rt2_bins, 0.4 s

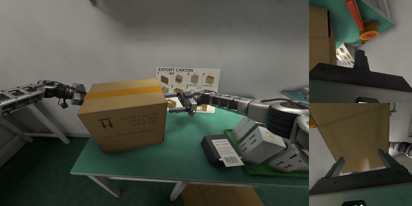R 513 -67 202, -19 98 0, -98 -19 0, 100. L 610 336 163, 51 -62 -59, 86 41 31, 0. Base. Head 0 40. Camera 125 0 528, 77 0 -64, 0 -100 0

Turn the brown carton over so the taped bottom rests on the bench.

0 128 128 128 128 128 128 24 93 129 151 143 87 84 255 128 128 128 128 128
